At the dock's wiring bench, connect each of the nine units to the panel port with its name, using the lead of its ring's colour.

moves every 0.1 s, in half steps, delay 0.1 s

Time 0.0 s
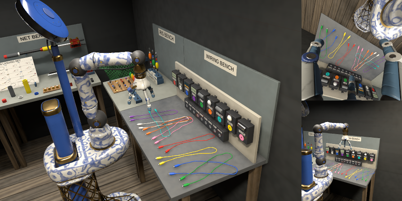C529 R473672553499600499464500593142t500418647i571541647m429541647e394618565

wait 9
R500498500
R500490500t500506500i495497500m505497500
R500482500t500512500i490494500m510494500
R500486500i490494500m510494500
Rt500509499i491495499m509495499
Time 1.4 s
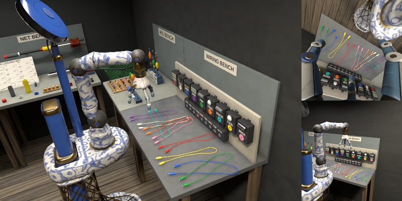C529 R473670553500600499464501593131t500427647i564537647m436537647e394618565

Rt500506500i491495500m509495500
Rt500506500i490495500m510495500
Rt500506500i490494500m510494500
Rt500507500i490494500m510494500
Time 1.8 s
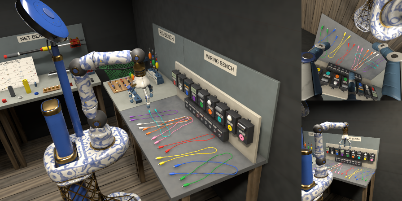C529 R473669553499600499464500593109t500435647i553531647m447531647e394618565

R500504500t500507500i490494500m510494500
R500514500t500508500i490494500m510494500e500514500
R500526500t500508500i490494496m510494496e500530500
R500540500t500509500i490494492m510494492e500540500
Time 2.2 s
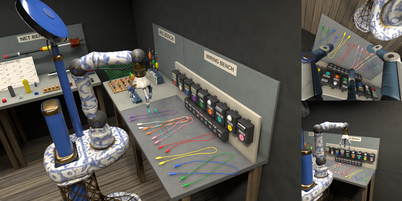C529 R473672553499600499464500593085t500444647i541524647m459524647e394621565

R500550500t500509500i490494489m510494489e498542500
R500550500t500509499i490494489m510494489e498542500
R500542500t500511494i490494493m510494493e500542500
R500542500t500512489i491495496m509495496e500542500
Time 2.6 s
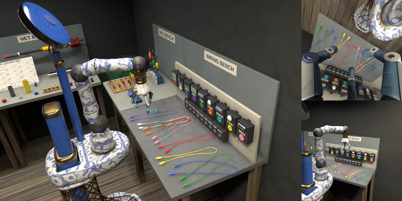C529 R473682554499600499464500593057t500455646i528516635m472516635e394630565

R500542500t500512488i492495499m508495499e500542500
R500542500t500511491i495497499m505497499e500542500
R500540500t500509496i495498500m505497500e500542500
R500540500t500507498i495498500m505498500e500542500
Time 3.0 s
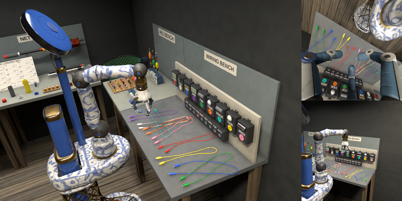C529 R473690554499600499464500593036t500468634i520511633m480511633e393637565

R500540500t500505499i496498500e502542500
R500534500t500505500e502542500
R500524500t500506500m501499500e502538500
hold
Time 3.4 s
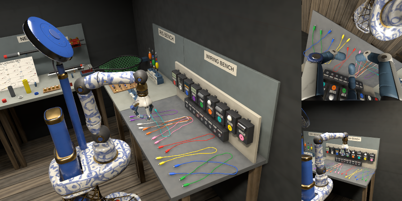C529 R473699554500600499464501593024t500477633i516509633m484509633e394648565

Rt500500499i499499500
Rt500503498i495497497m505497497
Rt500502500i501500500m500500499
Rt500503499i497498498m503498498
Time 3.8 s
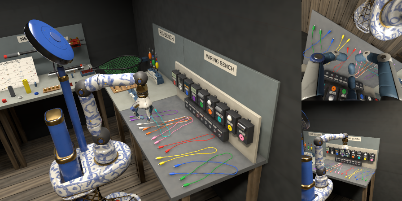C529 R473700554500600499464500593018t500480631i513508631m486508632e394648565

R502502500t500503499i496498498m504498498
R506508508500504500500t500502499i497499498m503499498
R511518523500510500500t500499501i502501501m498501501
R520536543500522500500t500497502i506503503m494503503
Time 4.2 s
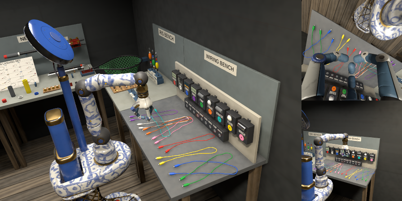C529 R474701555499600499466501594012t500484631i511506630m489506630e394648566

R529552559500534500500i506503503m494503503
R534564574500546500500t500498501
R538570582502556498500
R540574586502564498500
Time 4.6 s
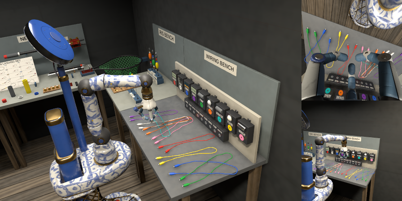C529 R479711566499600499488501599022t500481633i516509633m484509633e399648567

R540574584500566500500
R538574584502568500500
R538574582502570498500
R536572580502570498500
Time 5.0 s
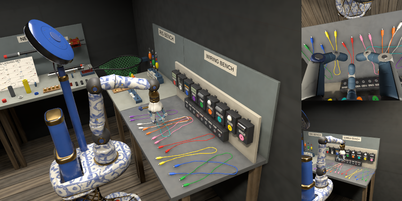C529 R488727584499600499535501593023t500480633i517510633m483510633e410649570

R538574584502570498500
R538574582502568498500
R538578582500566498500
R538580580500562498500
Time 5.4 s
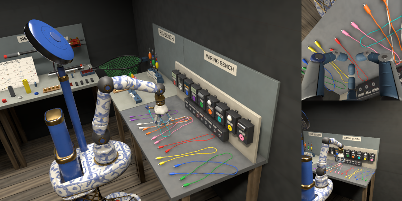C529 R497745604499600499581501559023t500480633i517510633m483510633e429653579

R538582578502558498500
R535582568502550498500
R527576555502540498500
R516558533502522498500
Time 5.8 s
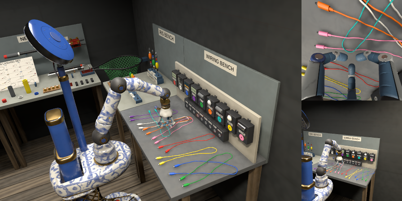C529 R504763619499600499597501523023t500480633i517510633m483510633e442662589

R507538512502508498500
R504518502
hold
R500500498
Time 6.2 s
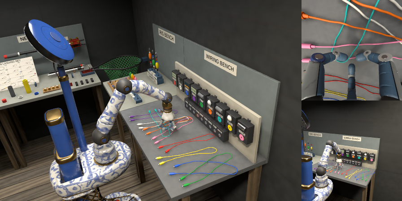C529 R506770622500600500599500516023t500480633i517510633m483510633e444664591

hold
hold
hold
R500502500
R502506500
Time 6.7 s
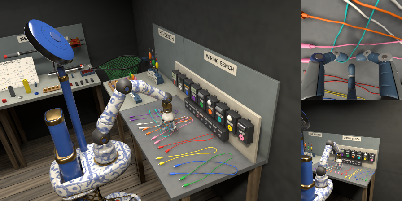C529 R506770622500600500599500516023t500480633i517510633m483510633e444664591

R504508502
R504510502
R504510502
R504510500
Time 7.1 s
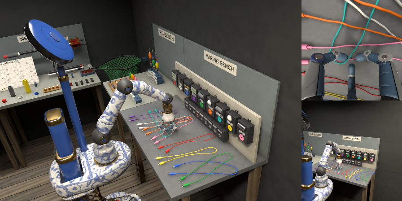C529 R506772623500600500599500516023t500480633i517510633m483510633e445665592

R502510500
R502510500
R502510502
R502512500
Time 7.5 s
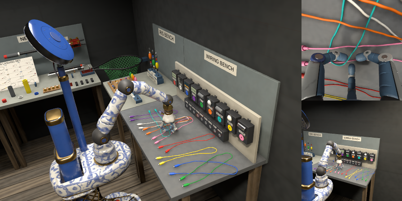C529 R507774623500600500599500516023t500480633i517510633m483510633e447666592

R502510500
R502508500
R500506500
R500506500
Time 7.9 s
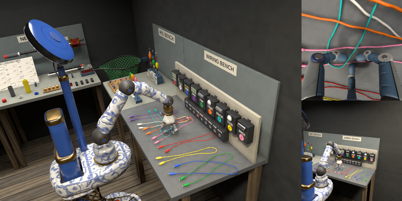C529 R507776623500600500599500516023t500480633i517510633m483510633e448667593

R500506500
R500506500
R500504500
R500506500
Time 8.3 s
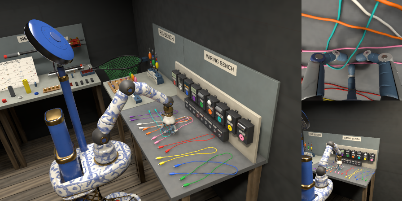C529 R508777623500600500599500516023t500480633i517510633m483510632e448667593

R500500500
Rm499501501
hold
hold
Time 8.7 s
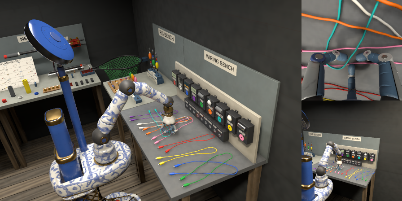C529 R508777623500600500599500516023t500480633i517510633m483510632e448667593

Rm499501501
hold
Rt500504500i496498500m503499501
R500500500500502500500t500505500m504498501
R500502500t500505500i495497500m504498500
Rt500504500i495497500m504497500
Rt500504500i495497500m504497500
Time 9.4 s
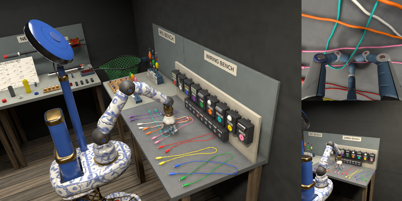C529 R508777623500600500599500515015t500485633i513507633m486508632e448667593

Rt500504500i495497500m504498500
Rt500504500i495497500m504498501
Rt500505500i495497500m504498501
Ri495497499m504498500
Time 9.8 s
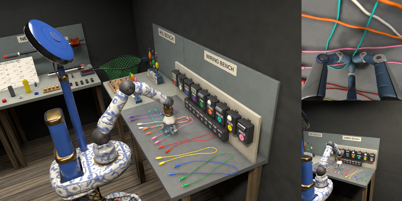C529 R508777623500600500599500515005t500489633i508505634m490506632e448667593

Rt500506499i494497499m499500500
R498500502t500502498i497498497m501499499
R498494502t500506495i492495493m506496496
R498482502t500509492i487492488m511493492
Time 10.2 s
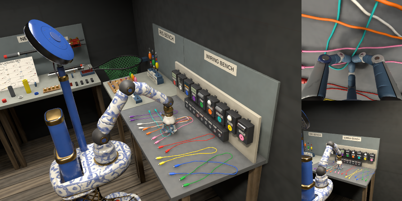C529 R507777623500600500599500515003t500491634i507505635m491506632e448667593

R498464502t500512492i484491487m514492490
R496448504
R492432510t500510493i485491487
R489418513502498498500
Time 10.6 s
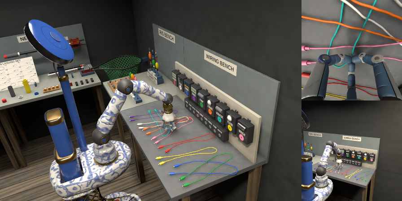C529 R507769624500600500599500515000t500493633i506504634m492504632e443663591

R485408515506498492500
R485400515511498489500
R483398515513496487500
R483398515513496487500
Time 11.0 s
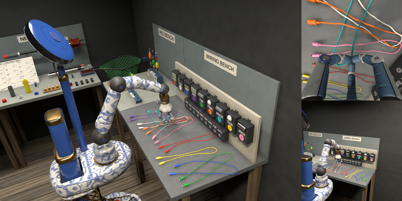C529 R504751627506600505598494516000t500493633i506504634m492504632e435658587

R483400517515496485500
R483400517517494483500
R483400515517494481500
R483400515517496481500
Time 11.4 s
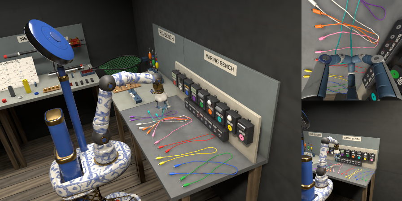C529 R501729631517597516596480518000t500493633i506504634m492504632e422652580

R483400517517496481500
R483402515517494479500
R483402515517494479500
R481400517519494479500
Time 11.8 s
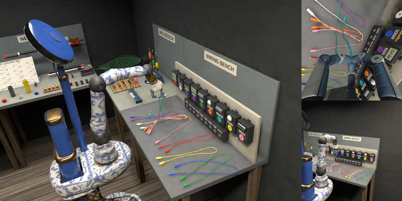C529 R498705635533590530590461518000t500493633i506504634m492504632e407648572

R483400517519496477500
R483402515517496477500
R483400515517496477500
R483402515517496479500
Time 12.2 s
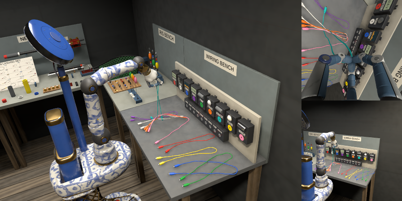C529 R495686639544580541583446515000t500493633i506504634m492504632e400648568

R483402517517496479500
R485400517515496477500
R485402517515496479500
R483402517515496479500
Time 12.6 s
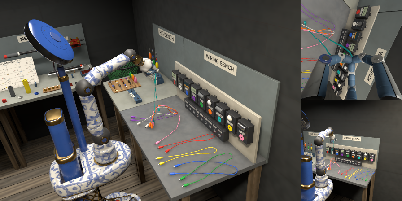C529 R491664643555566551572432511000t500493633i506504634m492504632e394648565

R483402517515498481500
R485402517513498483500
R487410515511498485500
R489422513511498487500t500511492
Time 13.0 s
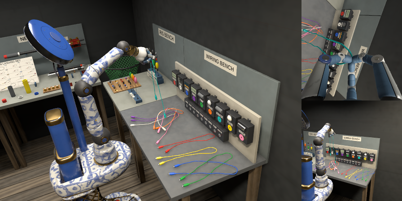C529 R488640647563551559561421504000t500492634i506505635m492504632e394648566

R489434511509498488500
R492450510504498490500
R496468506502500494500
R498482504502500498500
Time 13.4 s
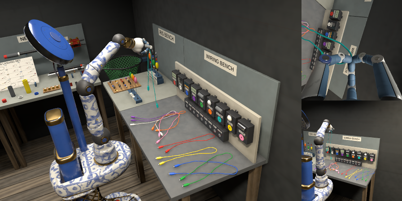C529 R486627649566544562555416501000t500492634i506505635m492504632e396648567

R498490502
R500496500
hold
hold
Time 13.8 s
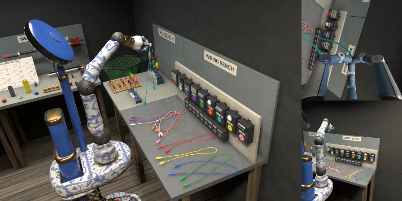C529 R486625650566543562554416500000t500492634i506505635m492504632e397648568

hold
hold
hold
hold
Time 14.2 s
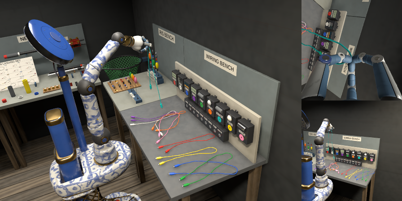C529 R486625650566543562554416500000t500492634i506505635m492504632e397648568

hold
hold
hold
hold
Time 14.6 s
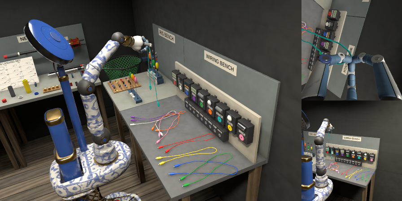C529 R486625650566543562554416500000t500492634i506505635m492504632e397648568

hold
hold
hold
hold
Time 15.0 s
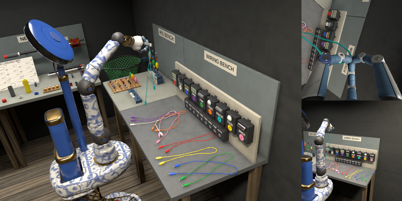C529 R486625650566543562554416500000t500492634i506505635m492504632e397648568

hold
hold
hold
hold
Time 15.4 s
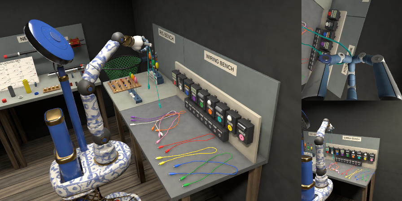C529 R486625650566543562554416500000t500492634i506505635m492504632e397648568

hold
hold
hold
hold
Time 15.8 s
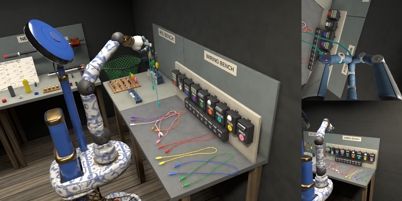C529 R486625650566543562554416500000t500492634i506505635m492504632e397648568

hold
hold
hold
hold
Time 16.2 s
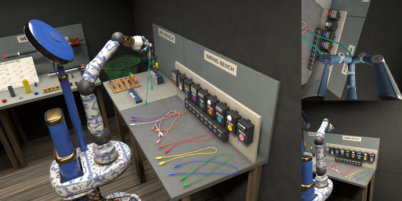C529 R486625650566543562554416500000t500492634i506505635m492504632e397648568

hold
hold
hold
hold
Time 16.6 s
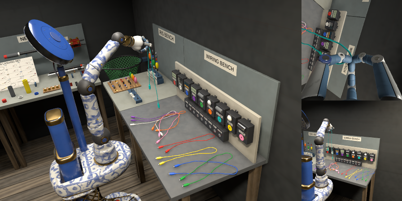C529 R486625650566543562554416500000t500492634i506505635m492504632e397648568

hold
hold
hold
hold
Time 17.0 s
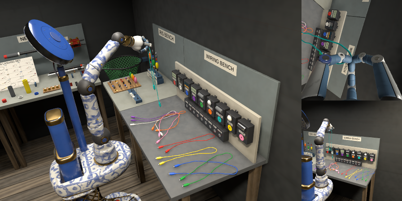C529 R486625650566543562554416500000t500492634i506505635m492504632e397648568

hold
hold
hold
hold
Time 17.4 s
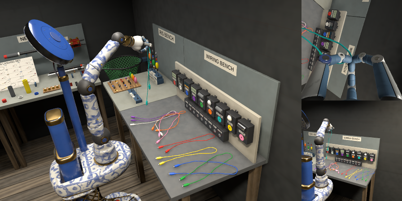C529 R486625650566543562554416500000t500492634i506505635m492504632e397648568

hold
hold
hold
hold
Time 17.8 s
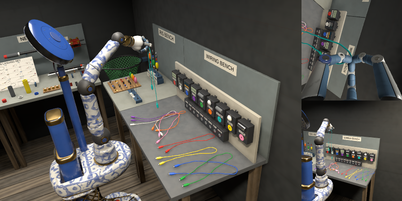C529 R486625650566543562554416500000t500492634i506505635m492504632e397648568

hold
hold
hold
hold
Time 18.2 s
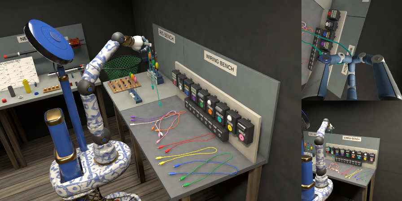C529 R486625650566543562554416500000t500492634i506505635m492504632e397648568

hold
hold
hold
hold
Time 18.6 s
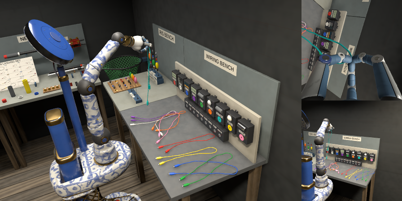C529 R486625650566543562554416500000t500492634i506505635m492504632e397648568

hold
hold
hold
hold
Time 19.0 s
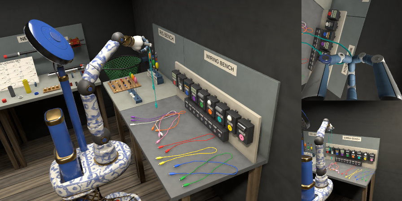C529 R486625650566543562554416500000t500492634i506505635m492504632e397648568

hold
hold
hold
hold
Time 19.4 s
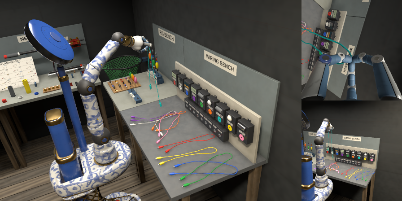C529 R486625650566543562554416500000t500492634i506505635m492504632e397648568

hold
hold
hold
hold
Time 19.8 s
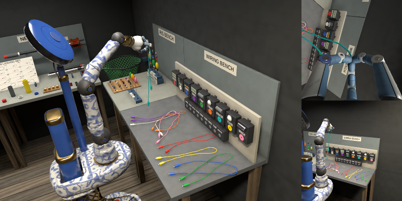C529 R486625650566543562554416500000t500492634i506505635m492504632e397648568

hold
hold
hold
hold
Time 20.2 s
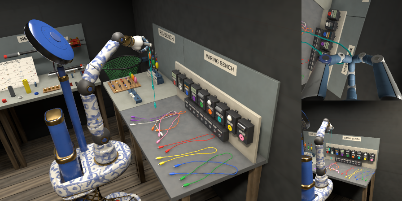C529 R486625650566543562554416500000t500492634i506505635m492504632e397648568

hold
hold
hold
hold
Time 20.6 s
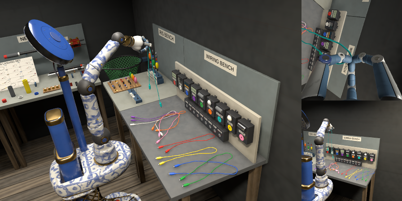C529 R486625650566543562554416500000t500492634i506505635m492504632e397648568

hold
hold
hold
hold
